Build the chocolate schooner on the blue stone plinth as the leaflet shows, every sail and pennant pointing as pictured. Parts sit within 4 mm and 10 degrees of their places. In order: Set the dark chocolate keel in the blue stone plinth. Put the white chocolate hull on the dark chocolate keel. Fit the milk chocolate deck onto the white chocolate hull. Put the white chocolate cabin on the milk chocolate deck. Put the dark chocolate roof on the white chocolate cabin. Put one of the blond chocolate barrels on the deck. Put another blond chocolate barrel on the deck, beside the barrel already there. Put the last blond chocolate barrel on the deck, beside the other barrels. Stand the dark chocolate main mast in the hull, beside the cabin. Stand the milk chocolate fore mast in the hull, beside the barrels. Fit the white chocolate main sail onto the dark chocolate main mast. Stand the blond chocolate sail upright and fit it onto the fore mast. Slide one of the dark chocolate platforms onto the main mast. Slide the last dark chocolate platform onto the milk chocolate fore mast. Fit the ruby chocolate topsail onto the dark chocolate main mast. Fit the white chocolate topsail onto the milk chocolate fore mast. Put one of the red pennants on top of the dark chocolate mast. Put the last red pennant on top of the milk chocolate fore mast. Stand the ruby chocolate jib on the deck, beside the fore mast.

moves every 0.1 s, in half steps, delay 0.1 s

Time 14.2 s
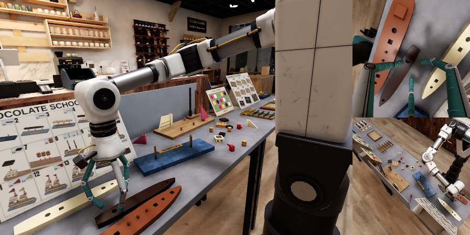C517 R455585353500600498434501575058t500468698i532518699m468519699e513494418

R502520501504500500500
Rt500491503
R503516499t500490503
R503504499t500489503
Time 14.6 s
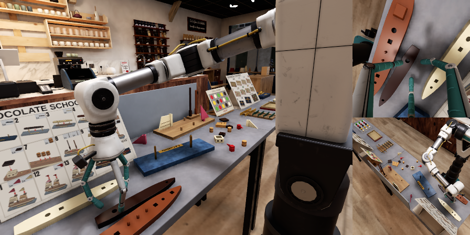C517 R454585353501600498434502575059t500467698i532518699m468519699e513494418

R502490497506502502500t500489503
R501478491508502503500t500489503
R496468483507502504500t500492502
R485472472505502503500t500504499
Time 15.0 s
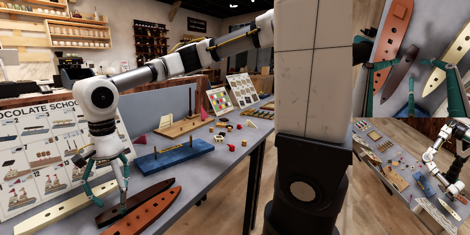C517 R454582353500600501435499576067t500455701i532518699m468519699e512492417

R479486463503502502500t500507498
R477498465
R482502472502502501500
R491500485t500501500
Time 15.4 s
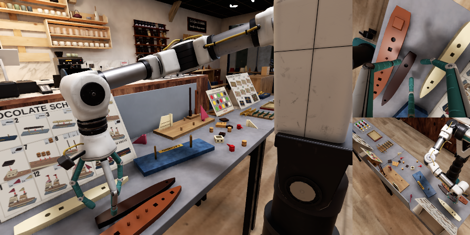C517 R451581348500600502436498577062t500462699i532518699m468519699e508491412

hold
hold
hold
R499510494497500501500
R498520492496500500500
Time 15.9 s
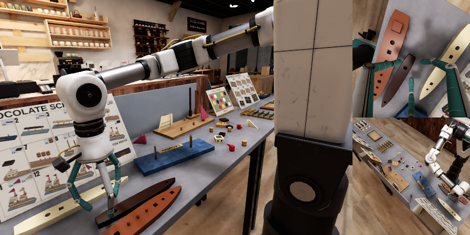C517 R450581347499600502436498577062t500462699i532518699m468519699e508491411

R498528492
R498526496
R494520501
R492514509
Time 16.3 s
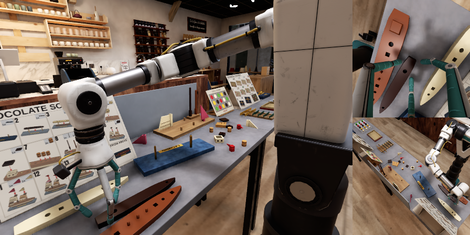C517 R450586346500600500436499577062t500462699i532518699m468519699e508494410

R490506515
R488502519
R487500520
R484498521
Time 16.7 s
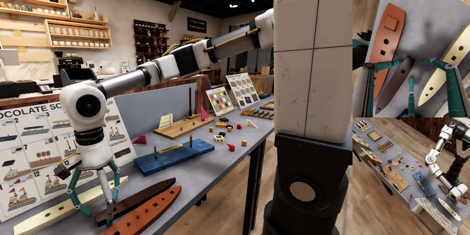C517 R448587349500600500436500577062t500462699i532518699m468519699e509494411

R486498522
R486496522t500501500
R490488515
R496476507
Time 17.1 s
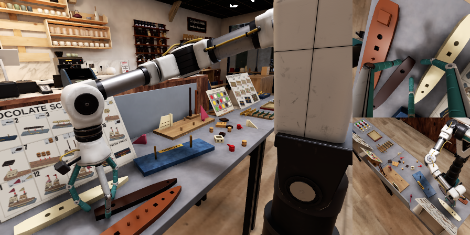C517 R445586353499600500436500577062t500462699i532518699m468519699e509494412

R504462500
R514454500500502500500
R534462510500508500500
R556476524500514500500
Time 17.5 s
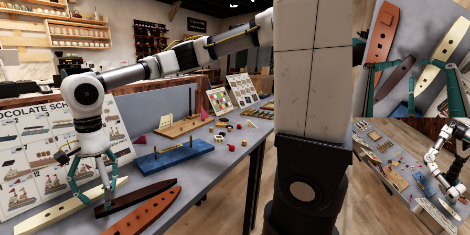C517 R447580354499600500437499578062t500463699i532518699m468519699e510490415

R576490534500520500500
R584496539498524499500
R579498536499524497500
R565498529499520497500
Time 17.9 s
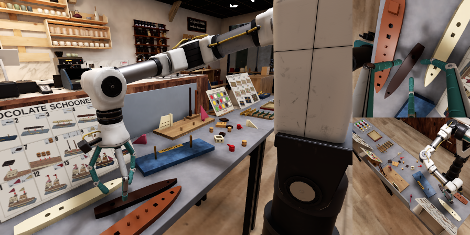C517 R462579361499600500449500586062t500463699i532518699m468519699e519489426

R545500519501512498500
R529500511
hold
hold
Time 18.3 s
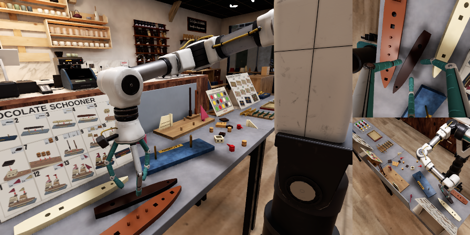C517 R467579363499600500452500588062t500463699i532518699m468519699e523489430

hold
hold
R503508502501498498500
R507518504501494498500
R507532507
